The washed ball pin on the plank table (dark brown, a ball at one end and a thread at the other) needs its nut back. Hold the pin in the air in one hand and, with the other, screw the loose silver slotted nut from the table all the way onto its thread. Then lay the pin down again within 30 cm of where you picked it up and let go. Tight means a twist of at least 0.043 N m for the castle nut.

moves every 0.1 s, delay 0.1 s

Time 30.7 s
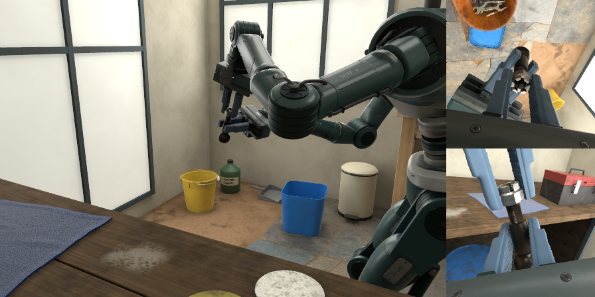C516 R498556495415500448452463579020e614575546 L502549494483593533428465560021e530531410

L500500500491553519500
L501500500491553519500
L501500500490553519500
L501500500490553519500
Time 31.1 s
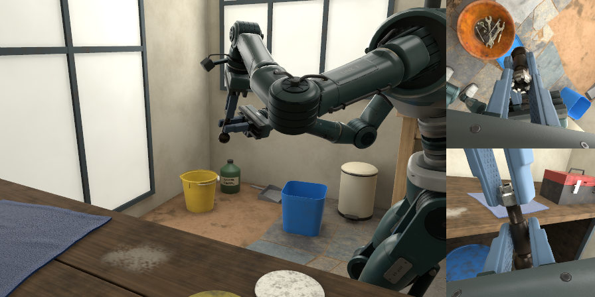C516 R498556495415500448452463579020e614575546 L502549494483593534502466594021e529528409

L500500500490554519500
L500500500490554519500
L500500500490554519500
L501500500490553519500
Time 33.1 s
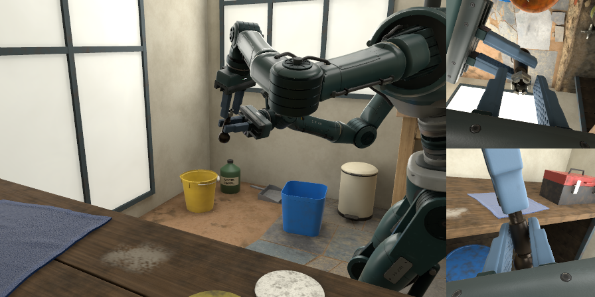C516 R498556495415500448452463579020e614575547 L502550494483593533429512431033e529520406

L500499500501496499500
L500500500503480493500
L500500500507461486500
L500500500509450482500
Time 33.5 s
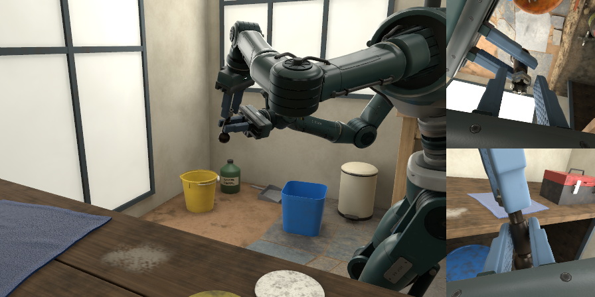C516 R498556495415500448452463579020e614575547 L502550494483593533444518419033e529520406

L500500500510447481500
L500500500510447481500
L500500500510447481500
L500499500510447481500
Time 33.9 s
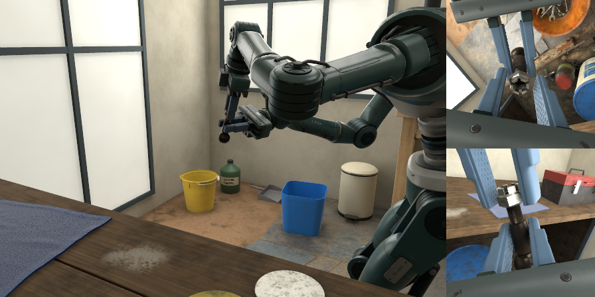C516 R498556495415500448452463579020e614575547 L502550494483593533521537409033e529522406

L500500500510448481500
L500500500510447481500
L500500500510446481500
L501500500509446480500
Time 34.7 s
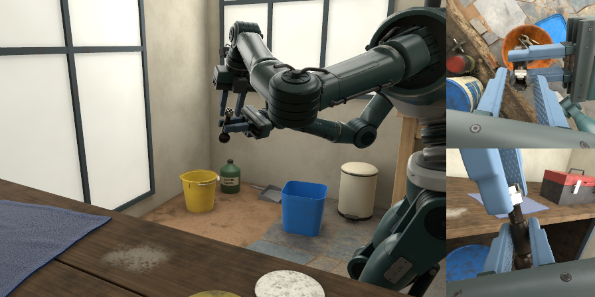C516 R498556495415500448452463579020e614575547 L502550494483593533594505534033e529525408

L500500501510447481500
L500500500510447481500
L500500500509447481500
L500500500510447480500
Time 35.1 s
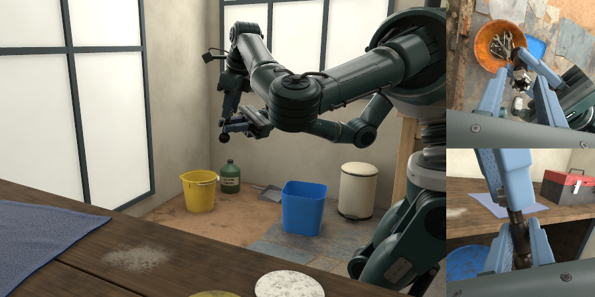C516 R498556495415500448452463579020e614575547 L502550494483593534541476588033e530527408

L500499500510447481500
L501500500509447481500
L501500500510446481500
L500500500510447481500e500502502
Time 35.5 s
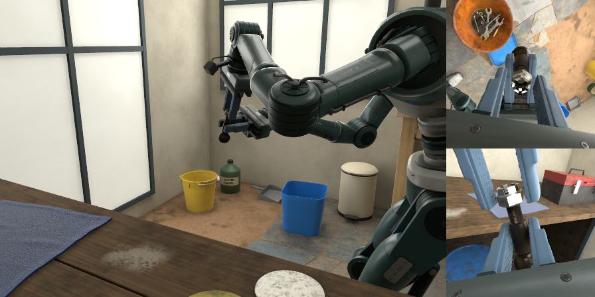C516 R498556495415500448452463579020e614575547 L503550494483593533461462584033e530529409

L499500499510447481500
L500500500509448481500
L500500500508453483500
L500500500506470489500
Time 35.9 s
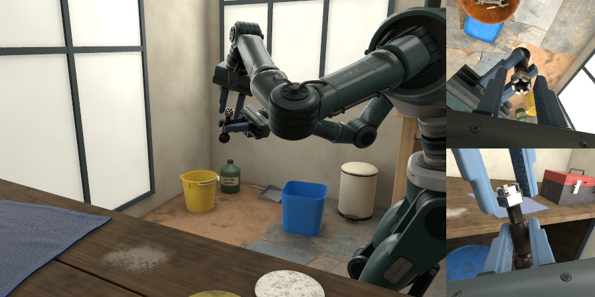C516 R498556495415500448452463579020e614575547 L502550494483593533407473527033e530531410

L500500500503488496500
L501500500500498499500
hold
hold
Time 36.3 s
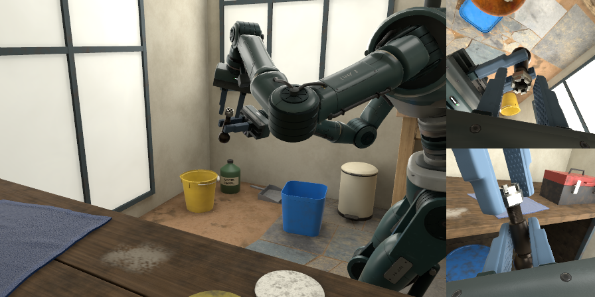C516 R498556495415500448452463579020e614575547 L502550494483593533403479508033e530532411

L500500500500500500467
hold
hold
hold
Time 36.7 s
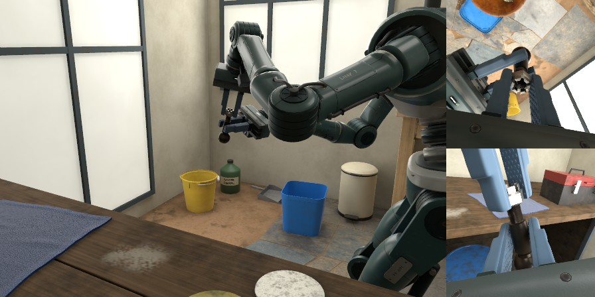C516 R498556495415500448452463579020e614575547 L502550494483593533403479508021e530532411

L500500500500504501500
L500500500496521507500
L500500499493539514500
L501500500491549518500
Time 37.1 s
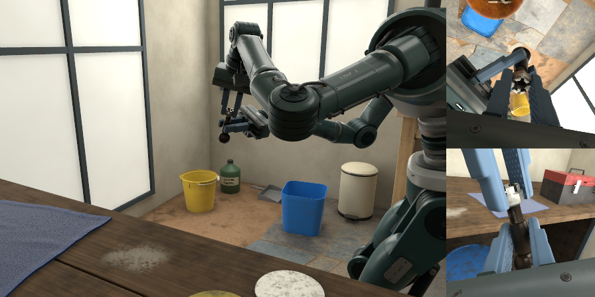C516 R498556495415500448452463579020e614575547 L502550494483593533408473528021e530532411

L501500500491552519500
L501500500490554519500
L500500500490553519500
L500500500490553519500
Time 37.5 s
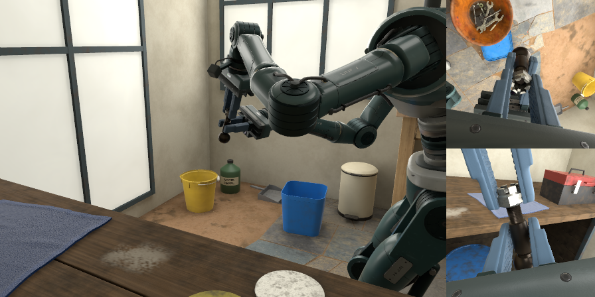C516 R498556495415500448452463579020e614575547 L502550494483593533462463585021e530529409

L500500500491553519500
L501500500491554519500
L501500500490554519500
L501500500490553519500
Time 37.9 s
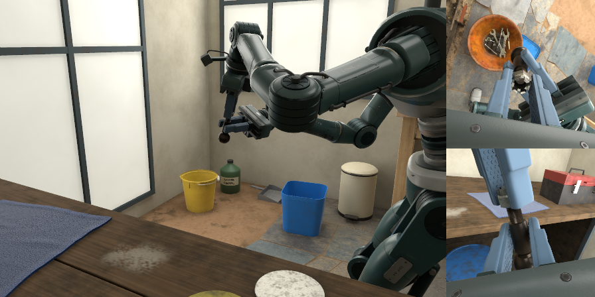C516 R498556495415500448452463579020e614575547 L502550494483593534542476588021e529527408

L501500500490553518500
L501500500490554519500
L501500500490554519500
L501500500490553518500
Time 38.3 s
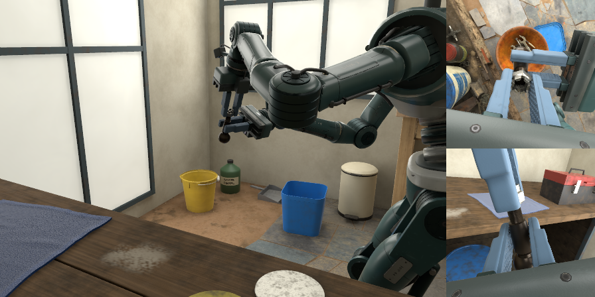C516 R498556495415500448452463579020e614575547 L502550494482593533594506533021e529525408

L501500500490553518500
L501500500490553518500
L501500499490554519500
L501500499490553518500
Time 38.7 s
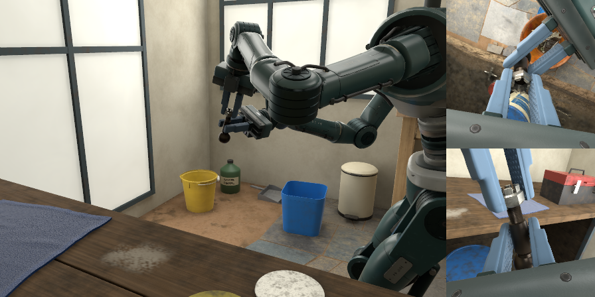C516 R498555495415500448452463579020e614575547 L502550494482593533585532457021e529524407

L501500500490553518500
L501500500490554519500
L501500500490554519500
L501500500489553519500
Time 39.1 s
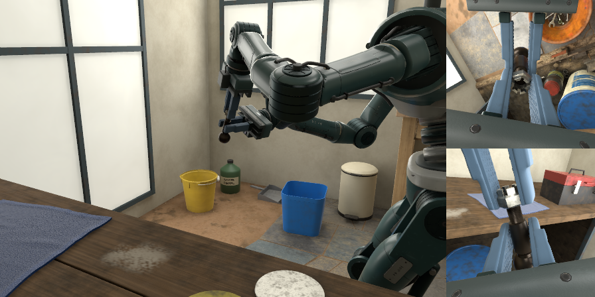C516 R498555495415500448452463579020e614575547 L502550494482592534519537409021e529523406

L500501500489553518500
L500500500490552518500
L501500499491548517512
L501500499494531511500
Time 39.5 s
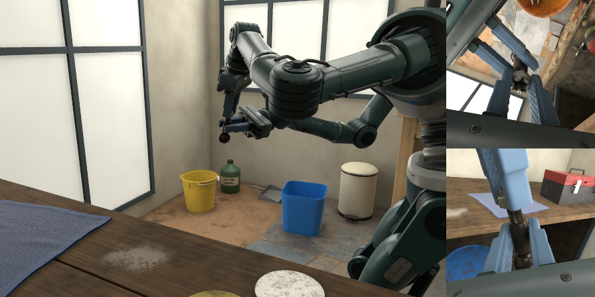C516 R498556495415500448452463579020e614575547 L502550494483593534443519420021e529521406

hold
hold
L500500500501496499500
L500500500504480493500
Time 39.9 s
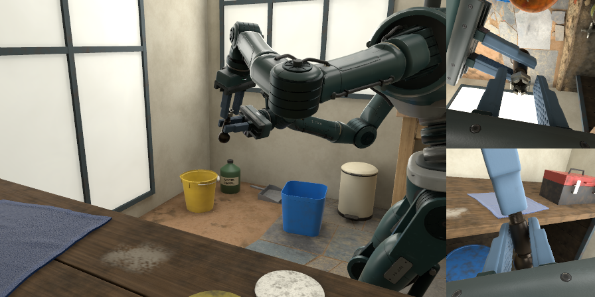C516 R498556495415500448452463579020e614575547 L502550494483593533429512431033e529521406

L500500500507461486500e500499499
L500500500509451482500
L500499500509448481500
L500499500510447480500
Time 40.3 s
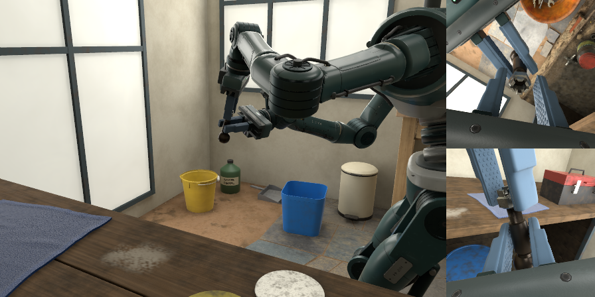C516 R498556495415500448452463579020e614575547 L502550494483593533480530407033e529521406

L500500500510446481500
L500500500509446481500
L501499500510447481500
L500500500510447481500
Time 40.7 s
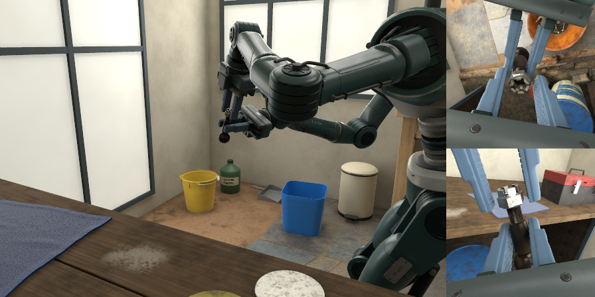C516 R498556495415500448452463579020e614575547 L502550494483593533558536427033e529522407

L500500500510447481500
L500500501510446481500
L500500500510446481500
L500500500510447480500
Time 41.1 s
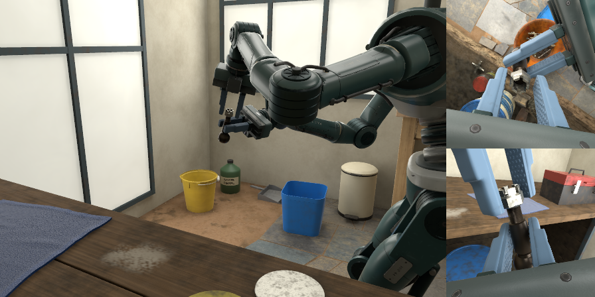C516 R498556495415500448452463579020e614575547 L502550494483593533598520496033e529524407

L500500500510447480500
L500500500509447481500
L500499500509447481500
L501500500509447481500
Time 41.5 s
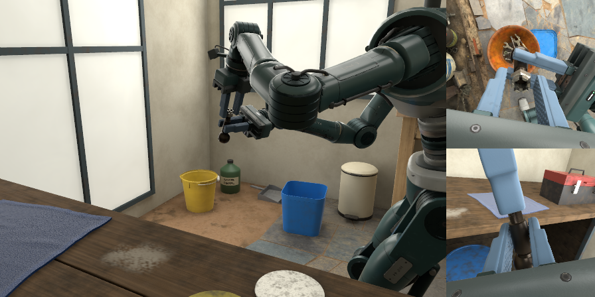C516 R498556495415500448452463579020e614575547 L502550494483593533573489567033e529526408

L500500500510447481500
L500500500510447481500
L500500500510447481500
L500499500509447481500
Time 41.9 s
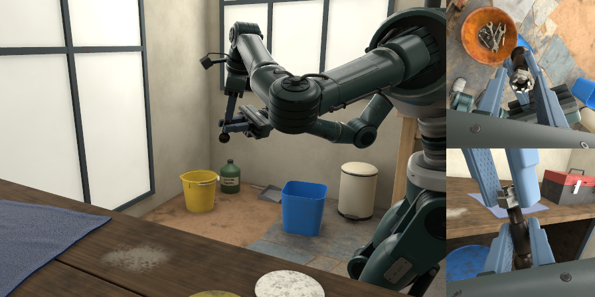C516 R498556495415500448452463579020e614575547 L502550494483593534500466594033e530528408

L500500500509447481500
L500500500510447481500
L500500500510447481500
L500499500509448481500
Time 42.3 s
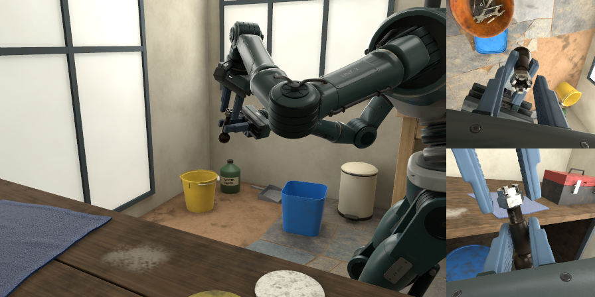C516 R498556495415500448452463579020e614575547 L502550494483592534428465559033e530530410

L501500500508453482500
L500500500506470489500
hold
L500500500500498500500
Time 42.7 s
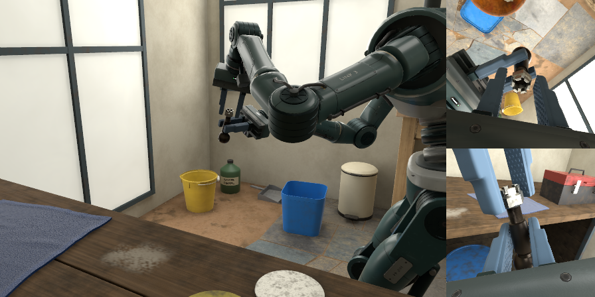C516 R498556495415500448452463579020e614575547 L502550494483593534403479508033e530532411

hold
hold
L500500499500500500467
hold
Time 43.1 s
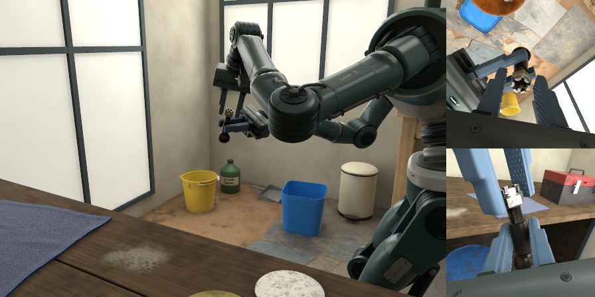C516 R498556495415500448452463579020e614575547 L502550494482593533403479508033e530533411

hold
hold
L501500500499504501500
L501500500496521507500
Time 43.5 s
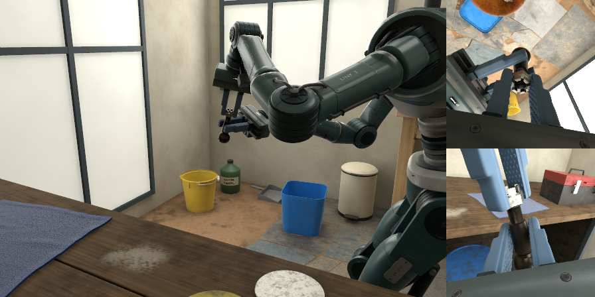C516 R498556495415500448452463579020e614575547 L502550494482593533403479508021e530532411

L501500500493539514500
L500500500491549517500
L501500501491552518500
L501500501491553519500
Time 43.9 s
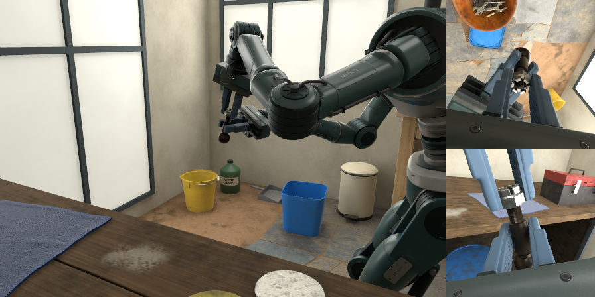C516 R498556495415500448452463579020e614575547 L502550494483593533428465560021e530531410

R500499500 L501500500490554519500
L501500500490553519500
L501500500491553518500
L501500500490553518500
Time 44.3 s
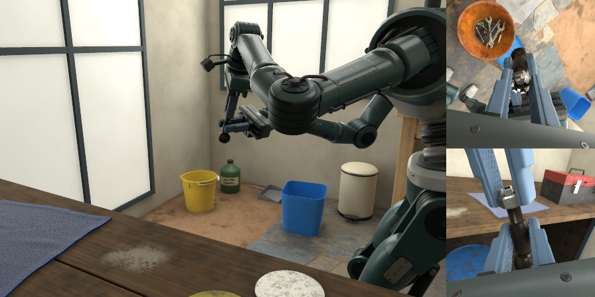C516 R498556495415500448452463579020e614575547 L502550494482593533502466594021e529528409

L501500500490554519500
L501500500490554519500
L501500499490554518500
L501500499490553518500
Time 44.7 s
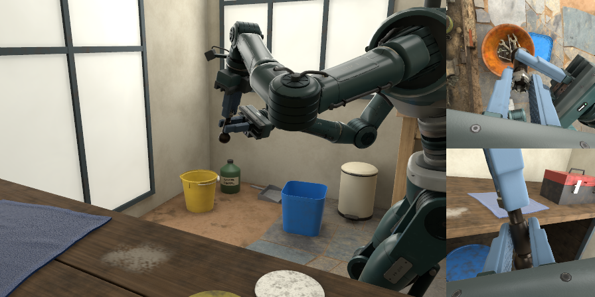C516 R498556495415500448451463579020e614575547 L502550494482593533574490566021e529527408

L501500499490554518500
L501501499490553519500
L501501500490554519500
L501500500490553518500
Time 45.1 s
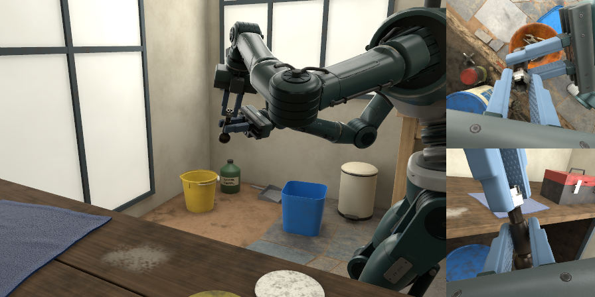C516 R498556495415500448451463579020e614575546 L502550494482593534598520495021e529525407

L501500499490553518500e500494497
L501500499490554519500
L500500499490553519500
L500500500490553519500
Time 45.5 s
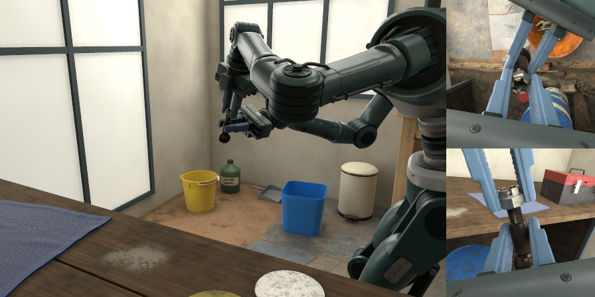C516 R498556495415500448452463579020e614575546 L502550494483592534557538427021e529523406

L500501499489553519500
L501500499489553519500
L500500499490553519500
L500500500490552518500
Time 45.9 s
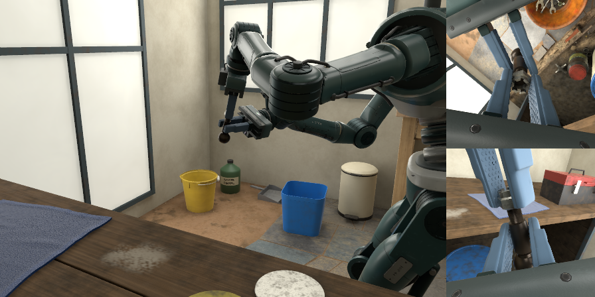C516 R498555495415500448452463579020e614575547 L502550494483593534479530407021e529522406

L500500500491547517512
L501500500494530511500
hold
L500500500
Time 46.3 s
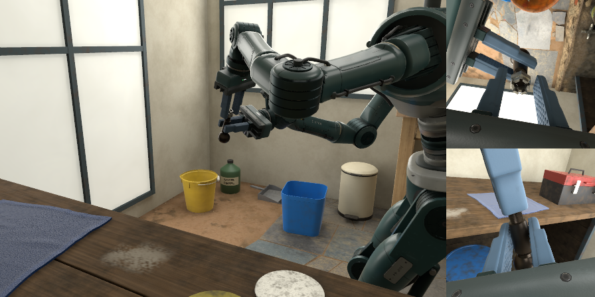C516 R498555495415500448452463579020e614575547 L502550494483593534429512431033e529521406

L500500500500497499500
L500500500503480493500
L500500500507461486500
L500500500509451482500
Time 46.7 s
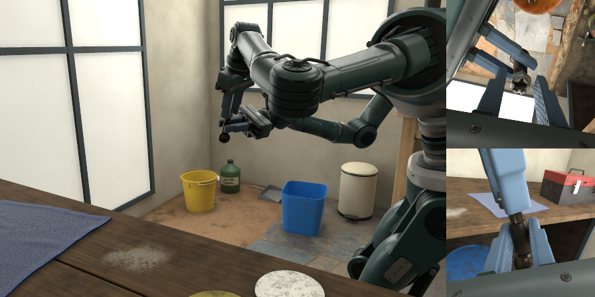C516 R498556495415500448452463579020e614575547 L502550494483593533444518419033e529521406

L500500500510448481500
L500500500510446481500
L500500500510446481500e500500500
L501500500509447481500
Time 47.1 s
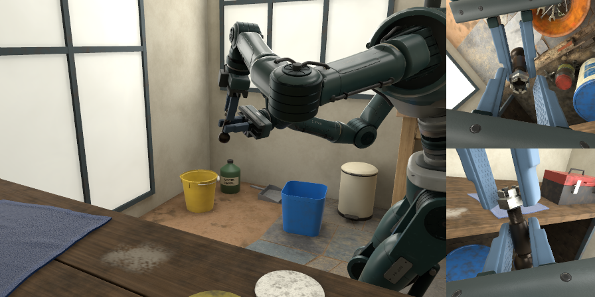C516 R498556495415500448452463579020e614575547 L502550494483593533521536409033e529522406

L500499500510447480500
L500499500510447481500
L500500500509447481500
L500500500509447481500
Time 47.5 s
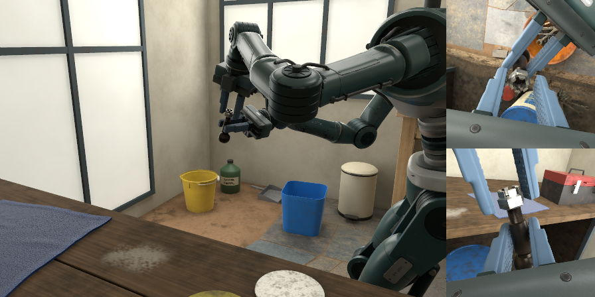C516 R498556495415500448452463579020e614575547 L502550494483593533586530458033e529523407

L500500500510447481500
L500500500510447481500
L500500500509447481500
L500500500509447481500
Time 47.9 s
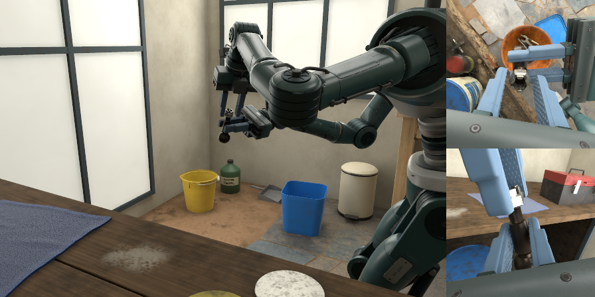C516 R498556495415500448452463579020e614575547 L502550494484593534594504534033e529525407

L500500500510446481500
L501500500510447481500
L501500500509447481500
L500500500509447481500
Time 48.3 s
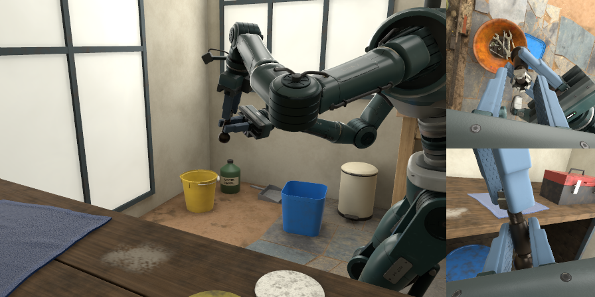C516 R498556495415500448452463579020e614575547 L502550494483593534541475588033e530527408

L500500500510446481500
L500500500510447481500
L500500500509448481500
L500500500509446480500
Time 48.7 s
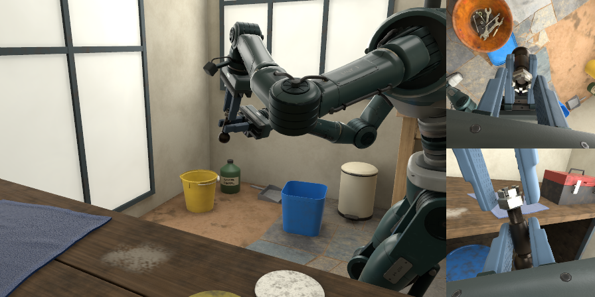C516 R498556495415500448452463579020e614575547 L502550494483593534461462584033e530529409

L500500500510447481500
L500500500510448481500
L500500500508452483500
L500500500505470489500
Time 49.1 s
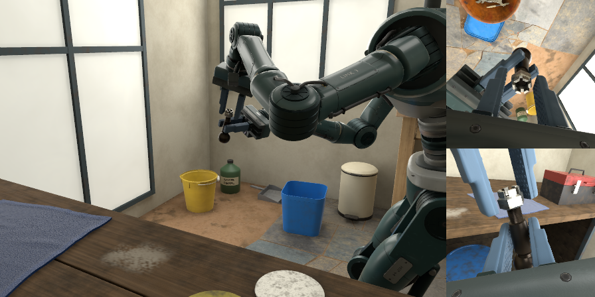C516 R498556495415500448452463579020e614575547 L502550494483593534407473526033e530531410

L500499500502488496500
hold
hold
L501500500500501500467
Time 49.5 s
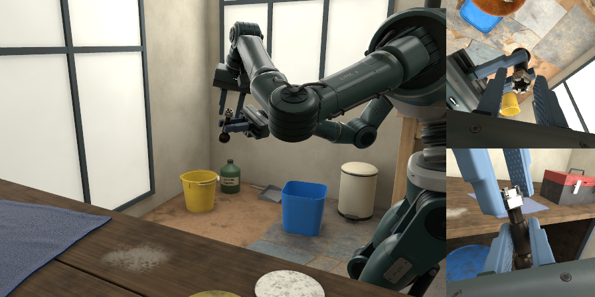C516 R498556495415500448452463579020e614575547 L502550494483593533403479508033e530532411

hold
L500500500
hold
hold
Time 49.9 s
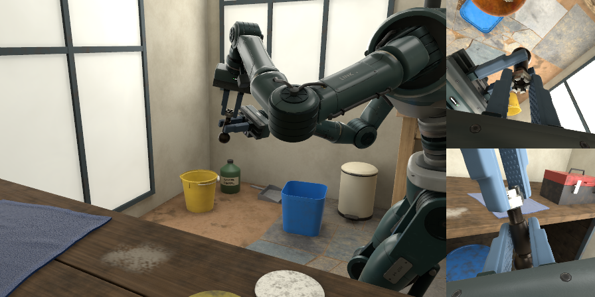C516 R498556495415500448452463579020e614575547 L502550494483593533403479508021e530532411

hold
L500500500499503501500
L500501500496520507500
L500501500493539514500
L501500500491550518500
